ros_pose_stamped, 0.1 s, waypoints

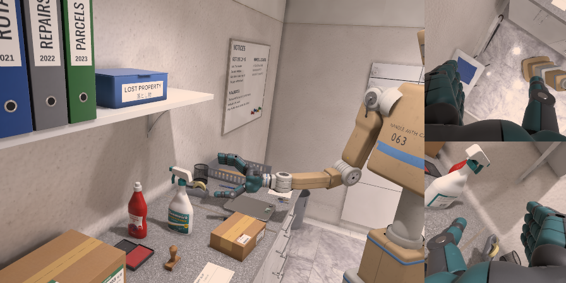R 636 -403 1062, 91 -42 -2, -25 -58 78, 136, tips 0 -82 181, 43 80 184, 14 80 184, -14 80 184, -43 80 184. L 347 601 1575, 23 9 -97, -19 -97 -14, 156, tips 0 97 180, 43 -93 183, 14 -93 183, -14 -93 183, -43 -93 183. Camera 1085 724 1588, -31 -90 -29, -95 31 8
right_pose: {position: {x: 0.6363, y: -0.4028, z: 1.0624}, orientation: {x: 0.695, y: 0.165, z: 0.552, w: 0.430}}
right_gripper: {position: 0.1362}
right_thumb: {thumb_x: 0.0000, thumb_y: -0.0823, thumb_z: 0.1807}
right_index: {index_x: 0.0427, index_y: 0.0796, index_z: 0.1838}
right_middle: {middle_x: 0.0142, middle_y: 0.0796, middle_z: 0.1838}
right_ring: {ring_x: -0.0142, ring_y: 0.0796, ring_z: 0.1838}
right_little: {little_x: -0.0427, little_y: 0.0796, little_z: 0.1838}
left_pose: {position: {x: 0.3472, y: 0.6008, z: 1.5747}, orientation: {x: -0.987, y: 0.103, z: -0.111, w: 0.059}}
left_gripper: {position: 0.1564}
left_thumb: {thumb_x: 0.0000, thumb_y: 0.0966, thumb_z: 0.1802}
left_index: {index_x: 0.0427, index_y: -0.0934, index_z: 0.1834}
left_middle: {middle_x: 0.0142, middle_y: -0.0934, middle_z: 0.1834}
left_ring: {ring_x: -0.0142, ring_y: -0.0934, ring_z: 0.1834}
left_little: {little_x: -0.0427, little_y: -0.0934, little_z: 0.1834}

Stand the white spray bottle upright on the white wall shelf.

right_pose: {position: {x: 0.6624, y: -0.3662, z: 1.0502}, orientation: {x: 0.743, y: 0.072, z: 0.579, w: 0.328}}
right_gripper: {position: 0.1369}
right_thumb: {thumb_x: 0.0000, thumb_y: -0.0829, thumb_z: 0.1809}
right_index: {index_x: 0.0427, index_y: 0.0800, index_z: 0.1837}
right_middle: {middle_x: 0.0142, middle_y: 0.0800, middle_z: 0.1837}
right_ring: {ring_x: -0.0142, ring_y: 0.0800, ring_z: 0.1837}
right_little: {little_x: -0.0427, little_y: 0.0800, little_z: 0.1837}
left_pose: {position: {x: 0.3471, y: 0.6009, z: 1.5745}, orientation: {x: -0.987, y: 0.103, z: -0.111, w: 0.059}}
